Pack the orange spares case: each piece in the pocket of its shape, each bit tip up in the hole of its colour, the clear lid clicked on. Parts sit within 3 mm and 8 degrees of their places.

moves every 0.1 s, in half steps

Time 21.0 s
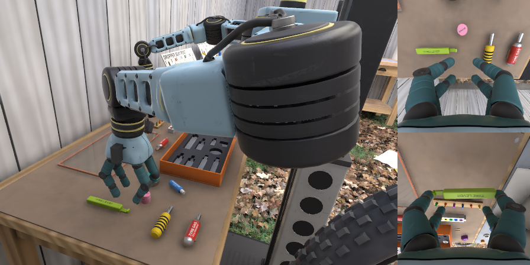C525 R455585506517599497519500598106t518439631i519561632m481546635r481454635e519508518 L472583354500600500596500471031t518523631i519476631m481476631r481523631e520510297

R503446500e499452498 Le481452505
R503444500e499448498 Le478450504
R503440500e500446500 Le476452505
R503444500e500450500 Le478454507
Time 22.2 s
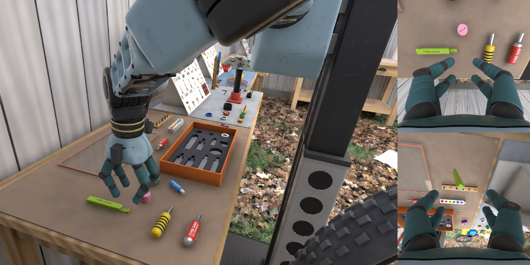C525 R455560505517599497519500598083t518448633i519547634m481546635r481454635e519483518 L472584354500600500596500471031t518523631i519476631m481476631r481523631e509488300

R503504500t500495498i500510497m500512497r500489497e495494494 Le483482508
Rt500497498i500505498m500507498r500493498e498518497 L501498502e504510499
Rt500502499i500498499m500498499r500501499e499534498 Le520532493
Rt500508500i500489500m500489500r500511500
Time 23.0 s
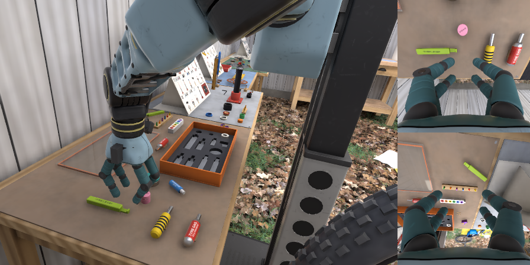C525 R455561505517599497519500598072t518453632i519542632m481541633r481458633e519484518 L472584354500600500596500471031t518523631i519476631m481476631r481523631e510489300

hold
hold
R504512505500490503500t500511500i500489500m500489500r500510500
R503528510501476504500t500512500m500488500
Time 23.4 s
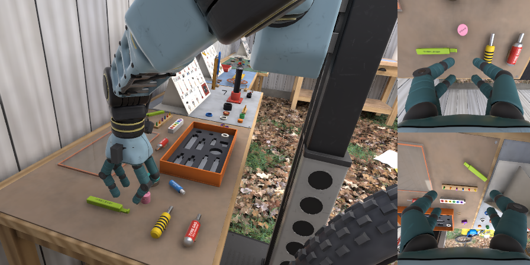C525 R455561505517599497518500598088t518447631i519552631m481553631r481448631e519484518 L472584354500600500596500471031t518523631i519476631m481476631r481523631e510489300

R505554519502454509500t500512500i500488500m500488500r500511500
R502576526500434513500t500511500i500489500m500489500r500511500
R503600533498416517500t500512500i500488500m500489500r500511500
R503618538496404518500t500512500i500488500m500488500r500511500
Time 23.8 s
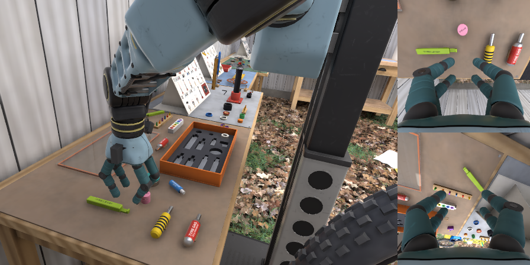C525 R455571509512599501489500599057t519463631i519537631m481538631r481462632e520488519 L472584354500600500596500471031t518523631i519476631m481476631r481523631e510489300

R505626539496402518500t500512500i500488500m500488500r500512500
R503624538495408516500t500511500i500488500m500488500r500512500
R504602532494424515500t500505500i500494500m500494500r500507500
R504576525496442511500t500504500i500494500m500494500r500506500
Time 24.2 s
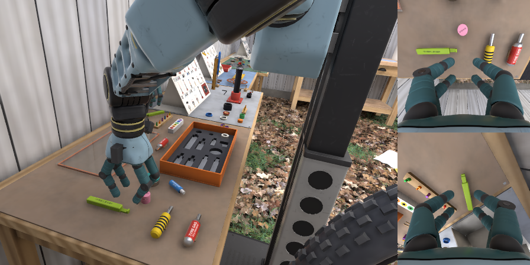C525 R455590514503600501444501583032t519476631i519524631m481525632r481474632e521499519 L472584354500600500596500471031t518523631i519476631m481476631r481523631e510489300

R502544516496464508500t500503499i500496499m500495499r500505499
R502522509498480504500t500507498i500491497m500490497r500509497
Rt500501500i500499500m500498500r500502500
hold
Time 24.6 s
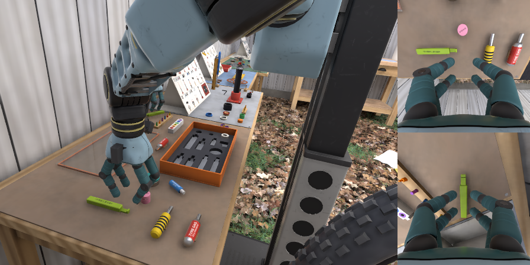C525 R455595516500600500431500573021t519481630i519518630m481519630r481481630e522502519 L472584354500600500596500471031t518523631i519476631m481476631r481523631e510489300

Rm500503501r500498501
R503498500
hold
R503504500
R503512500
R502524499
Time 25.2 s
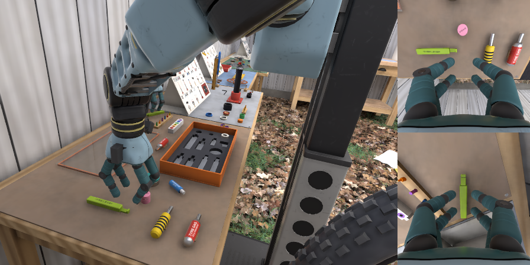C525 R455596516500600500431500572026t519479631i519521631m481521631r481479631e522503518 L472584354500600500596500471031t518523631i519476631m481476631r481523631e510489300

R502530499t500505500i500495500m500495500r500505500
R503530500
R503526500t500505500i500495500m500495500r500505500
R502516499t500505500i500495500m500495500r500505500
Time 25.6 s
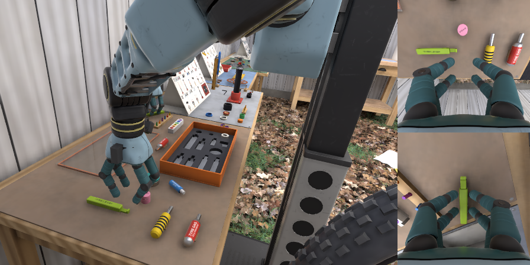C525 R455600516500600500431500572017t519483631i519517631m481517631r481483631e521506516 L472584354500600500596500471031t518523631i519476631m481476631r481523631e510489300

Rt500505500i500495500m500495500r500505500
Rt500505500i500495500m500495500r500505500
R503500500t500502499i500497499m500498499r500503499
Rt500505498i500492497m500493497r500507497
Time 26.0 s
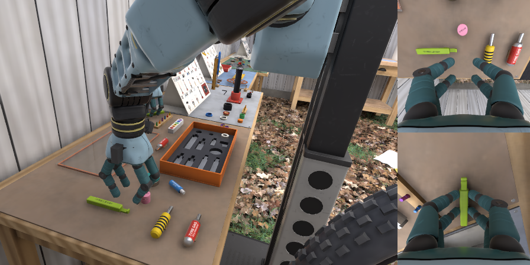C525 R455601516500600500431500572012t518486631i519515632m481515631r481486632e521507515 L472584354500600500596500471031t518523631i519476631m481476631r481523631e510489300

Rt500508496i500487494m500488494r500512494
R503496500i500486493m500487494r500513494 L506496505500498497500
R503488500i500486494r500512495 L513492510502494493500
R504476499 L523486520506488488500
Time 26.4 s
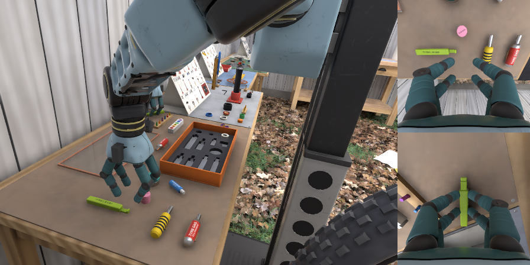C525 R455601516500600500431500572011t518487631i519514631m481514630r481487631e521507515 L473583355501600500596499472031t518523631i519476631m481476631r481523631e510489300

R508466497500502500500t500508497i500487495m500488495 L531480531508482481500
R518454487496504498500 L541474544513476475500
R528442471490506497500 L551468557516470468500
R544434449478510494500 L558462569520464460500
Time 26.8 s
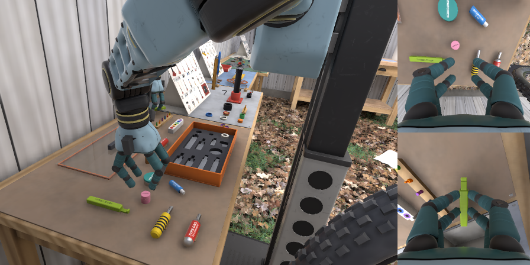C525 R457594514500600498433502574011t519487631i519514631m481514630r481487631e523502520 L479579362514599508598487484031t518523631i519476631m481476631r481523631e509489300

R556426425468514491500e540454553 L562458581522458456500
R567422399455520487500e546462551 L561456594525454451500
R575418378445526484500e549472548 L560454602527450447500
R579416360434530480500e550486542 L554452614528446444500
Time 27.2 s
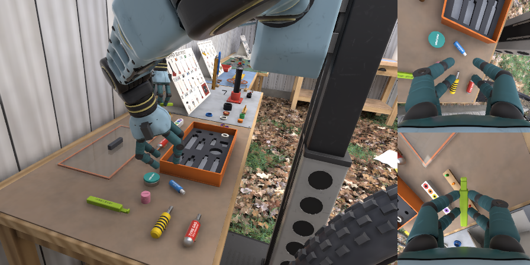C525 R467583498504597476441522578011t518487631i519514631m481514630r481487631e530495528 L489573376534590526593464504031t518523631i519476631m481476631r481523631e505489302

R579416347427532477500 L546452621530444440500
R575418340422536476500 L536452626531442439500
R571424338416538476500 L524454627531440439500
R561428346412540474500 L511456627531440439500
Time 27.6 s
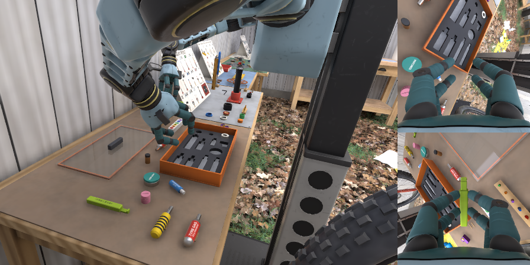C525 R478571473507579440460557571011t518487631i519514631m481514630r481487631e538496534 L494565396548571551573435522031t518523631i519476631m481476631r481523631e498490306

R551436356409540473500 L499460624531440439500
R536446372409540473500 L486464616530442440500
R525456391411542475500 L473470611531442441500
R512470413413542475500 L463476601529446445500
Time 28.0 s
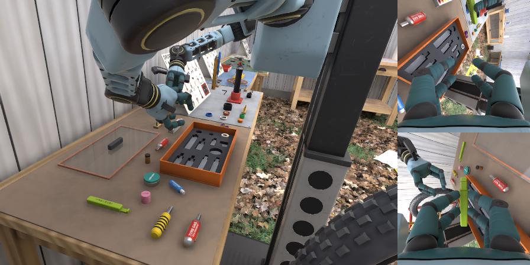C525 R483562453499544410482588543011t518487631i519514631m481514630r481487631e545505535 L492559414548546575541413527031t518523631i519476631m481476631r481523631e491494311

R504482432417540477500 L456484591526448448500
R493494455423538478500 L454490578524452452500
R487500472430534480500 L452496566520456457500
R479504489439532483500e519574463 L454500552518462464500e488542527
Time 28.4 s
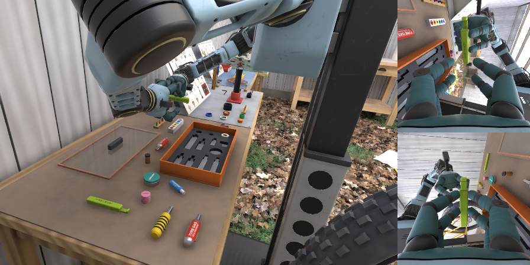C525 R482559445485508401499600508011t518487631i519514631m481514630r481487631e551519531 L485557427538525589511403522031t518523631i519476631m481476631r481523631e487501316

R477504500449526486500 L459502541515468471500e491536522
R478504504460522490500 L467502530511474479500e493528518
R482502506472514493500 L476502521509482486500
R491502504482510496500 L487502512506488491500
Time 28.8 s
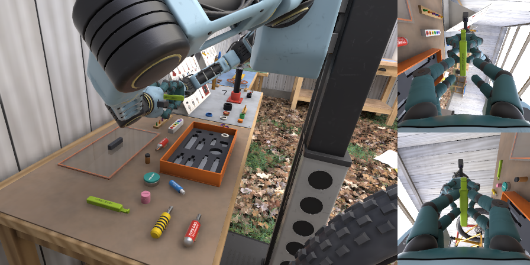C525 R478559446474488404504599487011t518487631i519514631m481514630r481487631e553527527 L479557432528515595497401517031t518523631i519476631m481476631r481523631e485505319

hold
hold
hold
hold
L504502505
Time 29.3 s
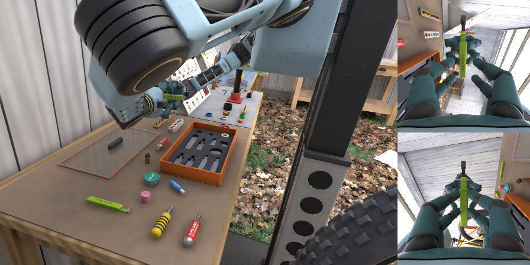C525 R478559446473486405504599484011t518487631i519514631m481514630r481487631e553528526 L479557432527514595495401516031t518523631i519476631m481476631r481523631e485506320

L504504509501502502500
L507506520
L511506527503502500500
L513506533
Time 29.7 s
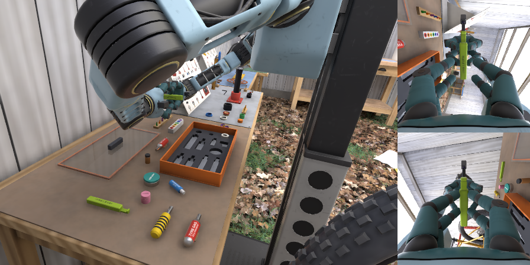C525 R478559446473486405504599484011t518487631i519514631m481514630r481487631e553528526 L479558434528513595496401515031t518523631i519476631m481476631r481523631e484508322

L513506533t500495500i500505500m500505500r500494500
L510504530
L508502524t500495500i500505500m500505500r500494500
L506500515t500495500i500505500m500505500r500494500
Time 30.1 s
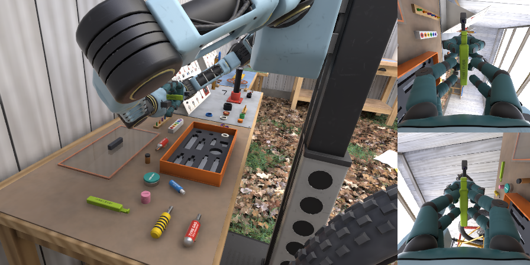C525 R478559446473486405504599484011t518487631i519514631m481514630r481487631e553528526 L481559439528512595495401514022t518519631i519480631m481481631r481518631e483510325

Lt500495500i500505500m500505500r500494500
Lt500495500i500505500m500505500r500494500
Lt500495500i500505500m500505500r500499500
Lt500499500i500501500m500501500r500497499
Lt500496498i500506498m500506498r500492497
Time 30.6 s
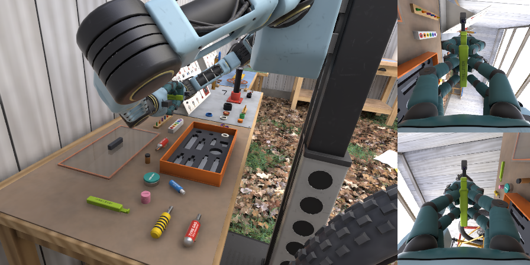C525 R478560446473486405504599484011t519487631i519514631m481514630r481487631e553528526 L481559440528513595495401514013t518514632i519485632m481485632r481515632e483511325

Lt500493496i500511495m500511495r500487494
Lt500491496i500514494m500514494r500485494
R500498500
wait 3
Rt500504499i500493498m500494498r500506498
Rt501500500i500499500m500499500r500499500
Rt500498500i500502500m500502500r500498500
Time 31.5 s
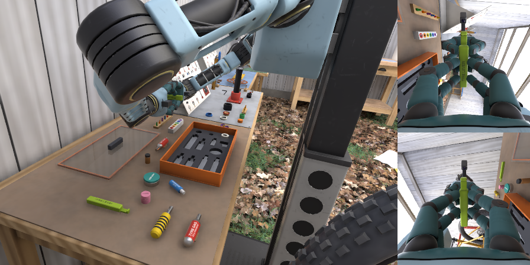C525 R478559446473486405504599484013t519486631i519515631m481515631r481486631e553528526 L481559440528513595495401514011t518513631i519486631m481486631r481513631e483511325

Rt500496500i500504500m500504500r500496500
R504500505t500492500i500508500m500508500r500492500 L500500497
R507502512t500492500i500508500m500508500 L500498493
R511504524i500505500m500505500 L499498488
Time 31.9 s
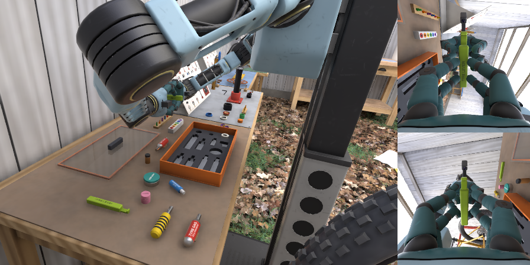C525 R478560447473486405504599484028t519478631i519522631m481522631r481479631e553528526 L481559440528513595495401514011t518513631i519486631m481486631r481513631e483511325

R513504533502500499500t500498500 L502496483498502504500
R512504536506498498500 L510496480494510512500
R511502532511496494500t500494500i500506500m500506500r500493500 L523498477490518520500
R509506528521494491500t500482500i500518500m500518500r500482500 L536502475484532532500
